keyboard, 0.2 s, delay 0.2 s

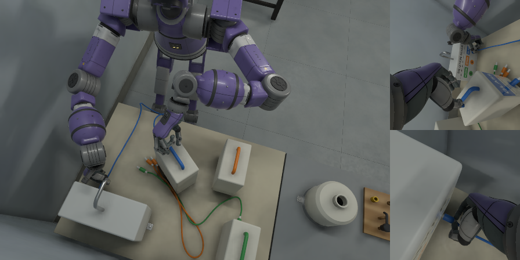R -304 1019 217, 40 86 -32, -84 49 25, 1, tips 18 34 107, 19 56 109, 6 43 74, -10 40 66. L -34 793 295, 29 85 -44, 83 0 55, 31, tips 15 -24 124, 24 -70 125, 6 -70 125, -10 -40 66. Base. Camera 1840, 5 91 41, 100 -5 0

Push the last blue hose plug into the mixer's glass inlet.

R> x1 thumb 2 13 -8 index 3 -12 -9 middle 0 0 -3 ring 0 0 -2
